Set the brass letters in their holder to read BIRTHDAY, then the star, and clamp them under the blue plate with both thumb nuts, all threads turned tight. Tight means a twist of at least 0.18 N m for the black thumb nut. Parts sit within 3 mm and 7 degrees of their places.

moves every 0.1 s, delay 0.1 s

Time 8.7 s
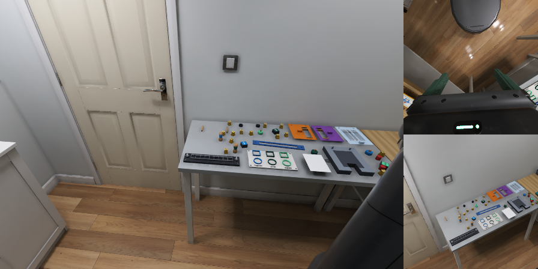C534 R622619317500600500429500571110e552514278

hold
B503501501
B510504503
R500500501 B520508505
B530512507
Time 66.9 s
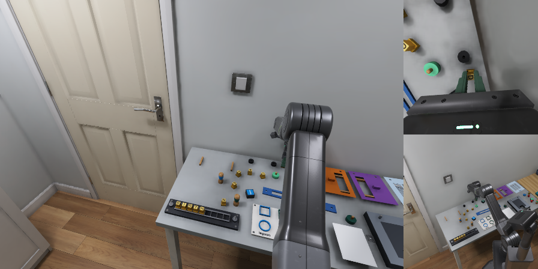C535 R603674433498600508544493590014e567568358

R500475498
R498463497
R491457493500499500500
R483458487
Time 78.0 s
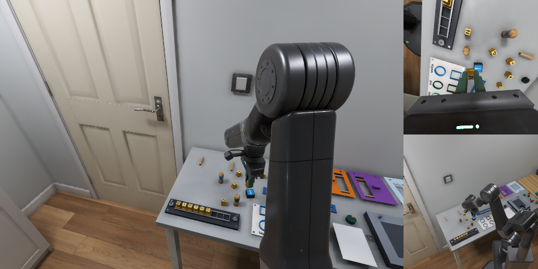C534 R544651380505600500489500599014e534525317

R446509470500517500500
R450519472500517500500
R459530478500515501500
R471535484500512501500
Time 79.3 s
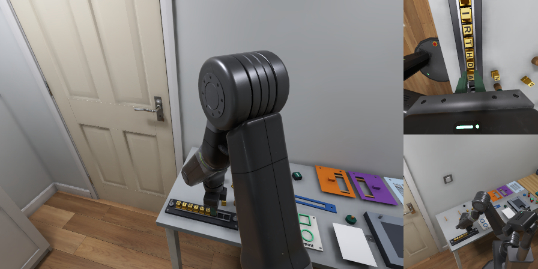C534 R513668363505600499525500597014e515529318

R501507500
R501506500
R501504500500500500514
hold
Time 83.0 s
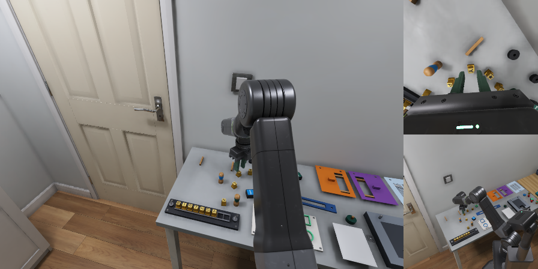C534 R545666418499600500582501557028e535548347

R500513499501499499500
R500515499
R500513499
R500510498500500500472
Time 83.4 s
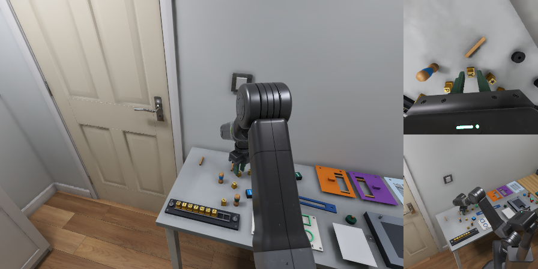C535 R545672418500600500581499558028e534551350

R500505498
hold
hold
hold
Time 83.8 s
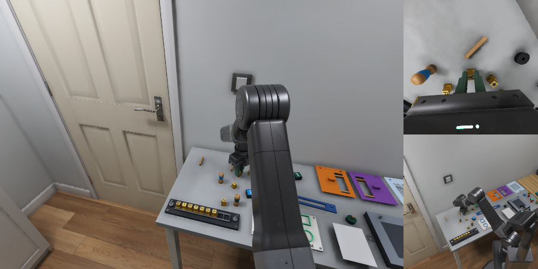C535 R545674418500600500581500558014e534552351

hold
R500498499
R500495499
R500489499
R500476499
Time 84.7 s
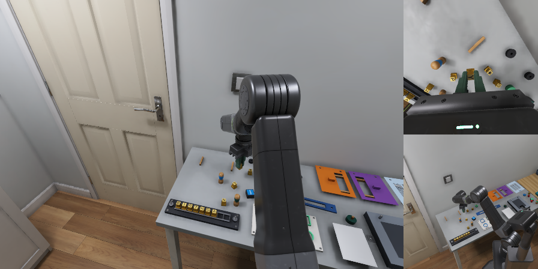C535 R544658416500600501579499561014e534544344

R479481456500485500500
R476491447500483500500
R474496443499482500500
R473499442499482500500
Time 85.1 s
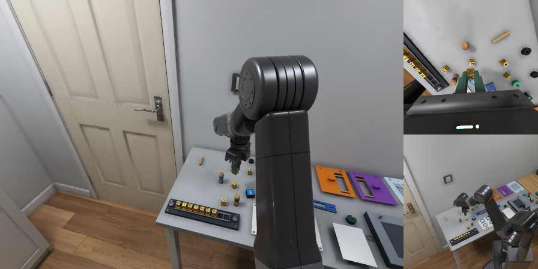C534 R535651397500600501563499578014e531532329

R473502442500482500500
R475510444500482501500
R477520447499483501500
R481530458499485500500
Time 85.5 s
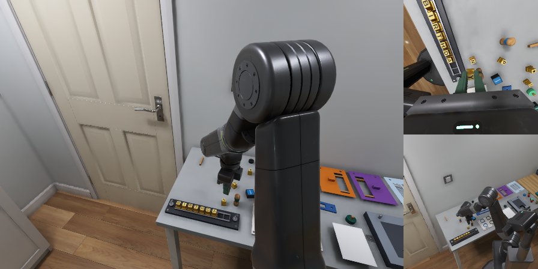C534 R525653376500600501543499590014e527524315

R486534470500488500500
R493527483500493500500
R498515492500497501500
R500506497
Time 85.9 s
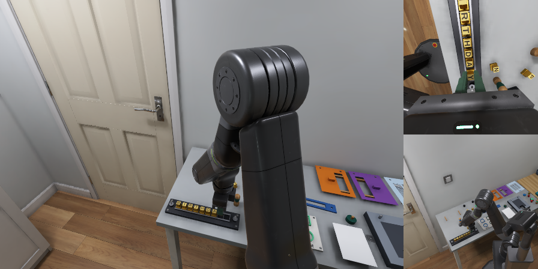C534 R519666362501600501526499596014e520527316

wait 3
R501499500
hold
R501499501
hold
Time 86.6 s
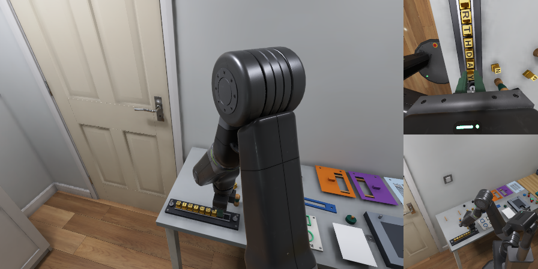C534 R518668362500600501526500597014e520527318

R501500500
hold
hold
R501501499
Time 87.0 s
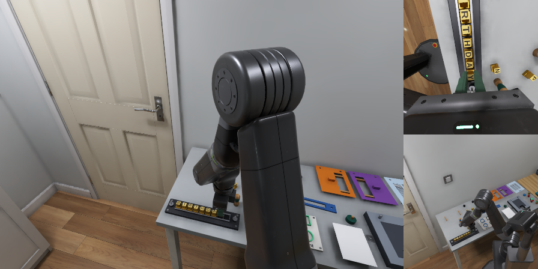C534 R519668362500600501526500597014e520527318

R501503499499500499500
R501505499
R500506499500500500500
R500506498
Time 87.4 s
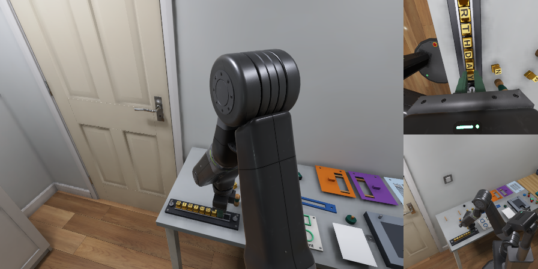C534 R519669362501600500526500597014e519528319

R500505499500500500514
hold
hold
R501499499
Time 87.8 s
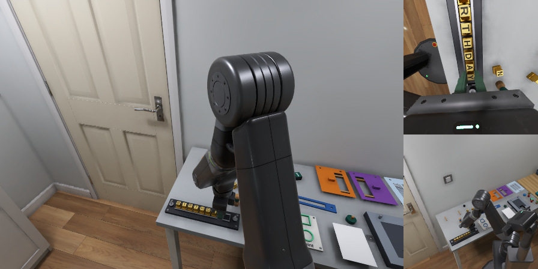C534 R519671362501600500526500597027e518530321

R501498499
R501494500500499500500
R503488503500496500500
R509475512500488501500
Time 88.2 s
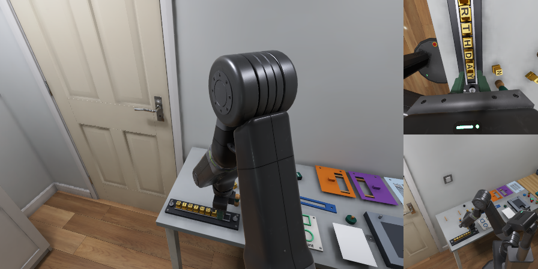C534 R519670362501600500525500597028e519529320

R517464523500478501500
R526466537500469500500
R533476547500463500500
R537488554500460500500
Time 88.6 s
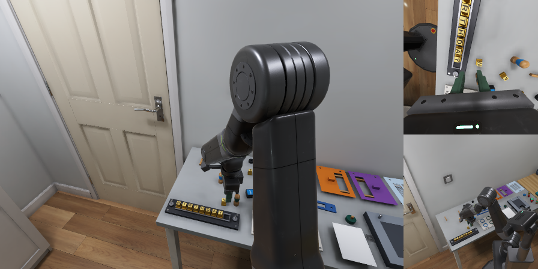C534 R527657375500600500489500599028e526525316

R539496555500459500500
R539499555500459500500
R539500555501459500500
R538502554501459500500
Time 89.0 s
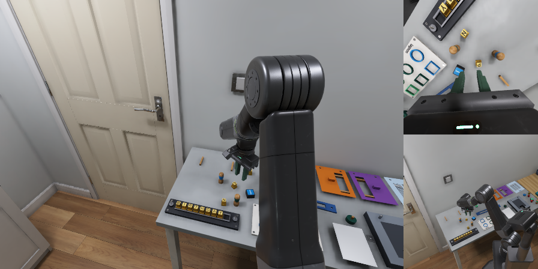C534 R543655398500600499435500576028e534532329

R536507550501460500500
R529518540501465499500
R521526529501472499500
R511524516500483500500
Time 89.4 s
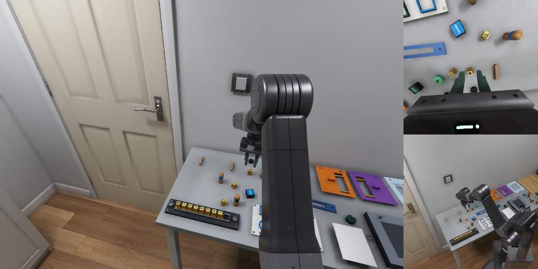C535 R557660418500600500405500531028e540544344

R504516506500493500500
R500507500501498500500
hold
hold
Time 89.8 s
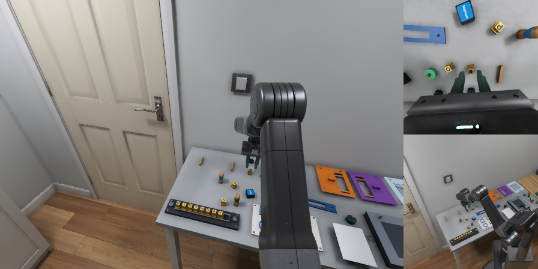C535 R559666421500600500402500520028e542551350

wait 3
R500498498
R499498497
hold
hold
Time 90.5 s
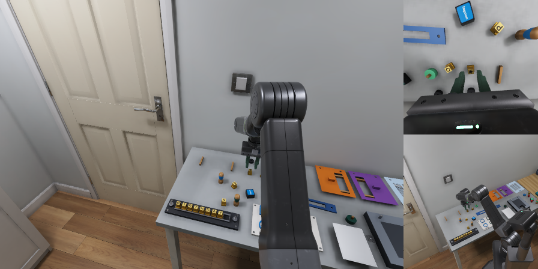C535 R559666420500600500402500520028e542550349

hold
R500503500
R501508500
R501513500
R501515500
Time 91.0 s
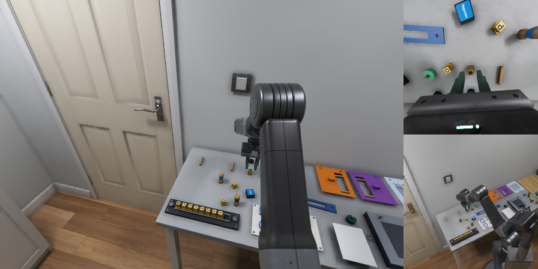C535 R559669421500600500402500520028e542551350

R500513500
R500510499500500499472
hold
R500501499
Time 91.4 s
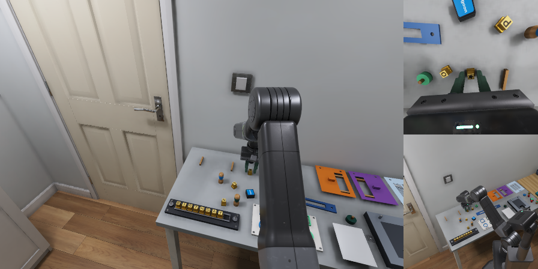C535 R559674421500600500402500520028e542555353

hold
hold
hold
R500498499
R500494499
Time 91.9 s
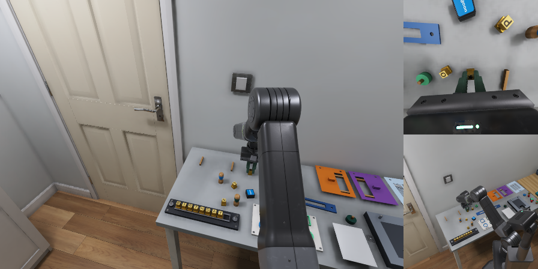C535 R559674421501600500402501520014e542555353

R500487499
R499473498500501500500
R498460496500503500500
R494454488501511500500
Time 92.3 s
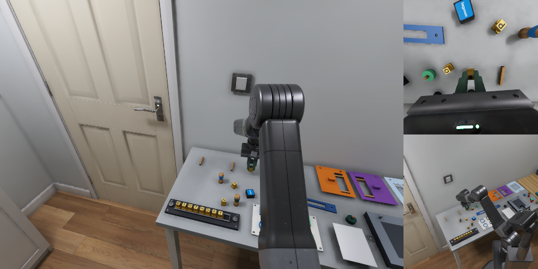C535 R559667421501600500402501521014e542552351

R488458477500520500500
R479471462500530500500
R472485451500537500500
R468494444500540500500
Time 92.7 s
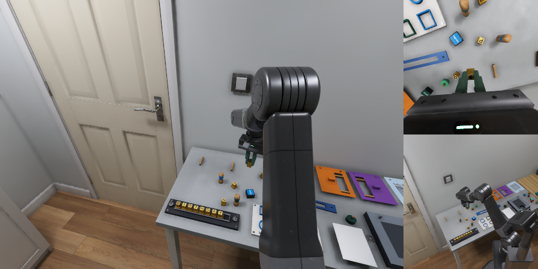C535 R552652409501600500415501553014e539539338

R468498441500540500500
R467499440500541501500
R467501440500541501500
R468508442500541500500
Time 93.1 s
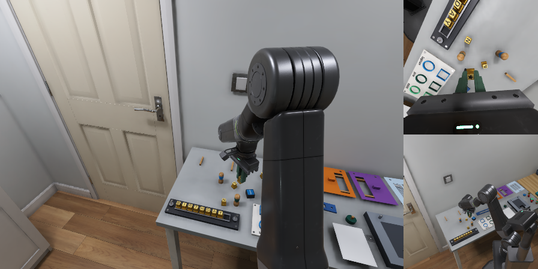C534 R538651385500600500460500592014e533528322

R469517445500540500500
R475528455500536500500
R482535466500529501500
R490529481500518501500
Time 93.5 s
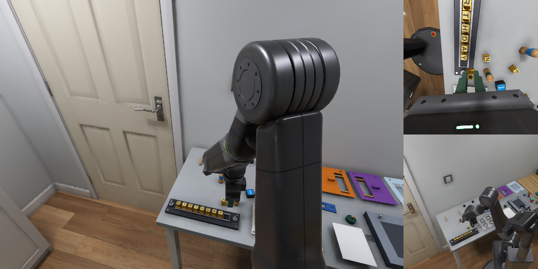C534 R526661364501600500514499599014e527524313

R496517491500509500500
R500507497
hold
hold
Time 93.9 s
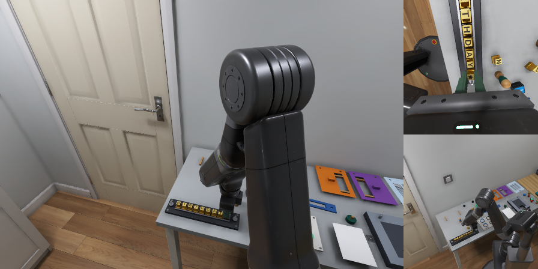C534 R524668360501600500526500597014e522527317

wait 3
R501500500
hold
R501500500
hold
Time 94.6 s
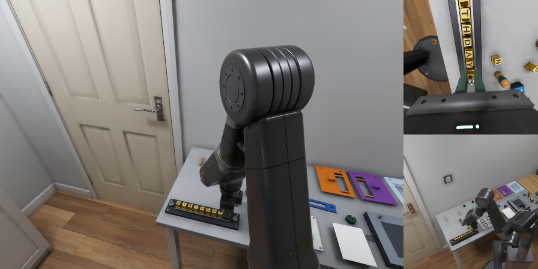C534 R524668361501600500526500597014e523527318

hold
R500501499500500501500
R500503499
R501505499
R501507499500500501500
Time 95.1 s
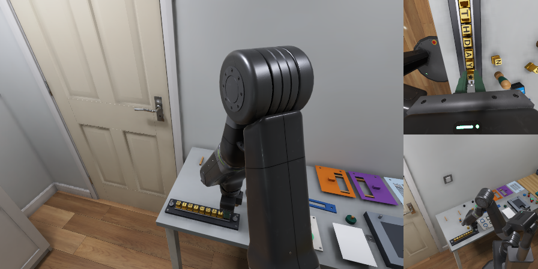C534 R524668361500600500526500597014e523527319

R501506499
R500504499500500500514
R500502499
hold
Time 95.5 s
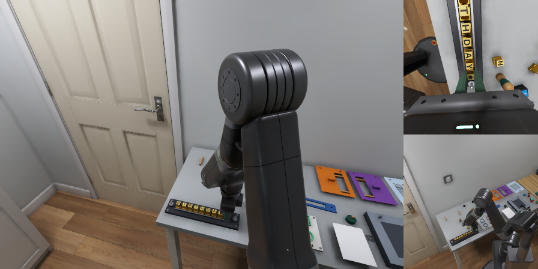C534 R525671360499600500526500597014e522529321

hold
hold
hold
R501499500500500500524
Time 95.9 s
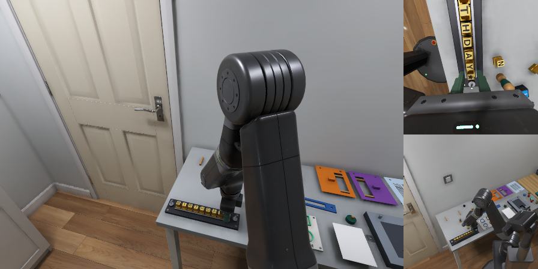C534 R524671360500600500526500597028e522529321

R502495500
R504488501
R513475504500501500500
R525465507
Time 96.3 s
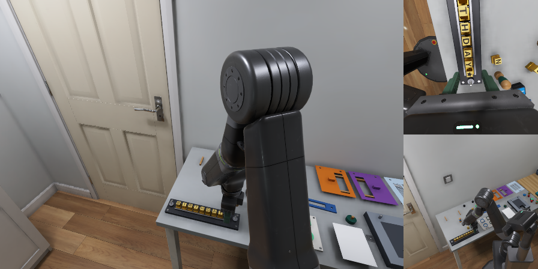C534 R526668361500600500526500597052e523528319

R541466512500502500500
R552474517500502500500
R559486520500502500500
R562495521500502500500
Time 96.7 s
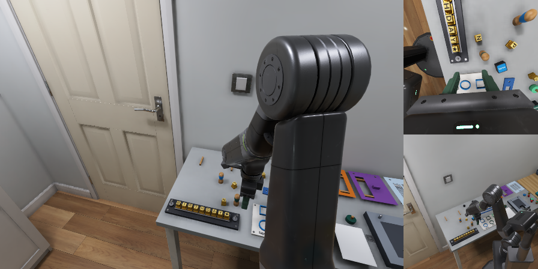C534 R541656366499600500528500596052e534522312

R564500521
R564501521500502499500
R563501521500502499500
R562501521500502499500
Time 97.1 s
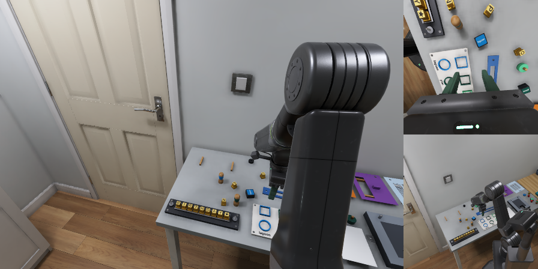C534 R571655376499600500531500595052e546526319

R558507519
R551515516500502500500
R536527511
R521533506
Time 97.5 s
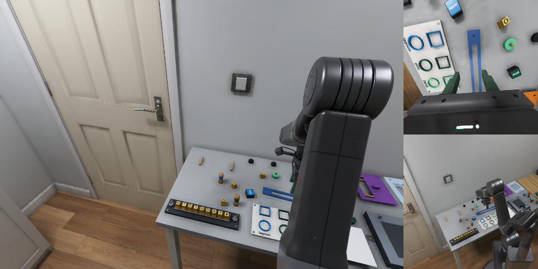C534 R592658383499600499533501594052e559533328

R509527502
R503516500
R500507499
hold
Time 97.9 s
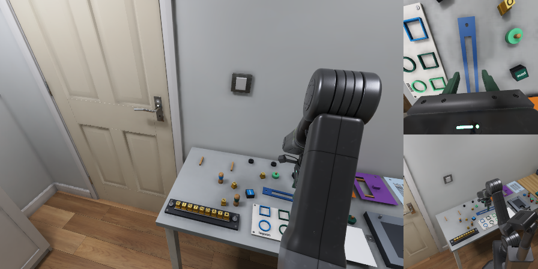C534 R598669385499600499534501594052e564540335

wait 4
R499499499
hold
hold
hold
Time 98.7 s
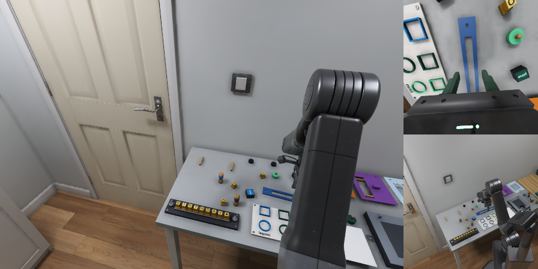C534 R597669385499600500534501594052e564540336

R500501499
R500504499500500499500
R501508499
R500511499501500499500
R500512499
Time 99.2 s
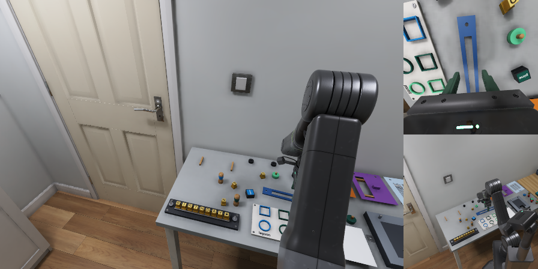C534 R597671385500600500534500594052e564541337

R500511499
R500509499
R500506499500501500460
R500503499500501500460
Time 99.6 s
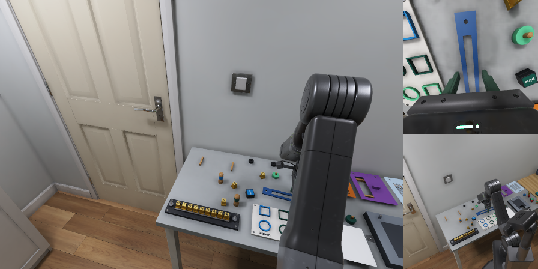C534 R597676385500600500534500594052e565544339

R500500499500500500460
hold
R500499499500500500462
hold
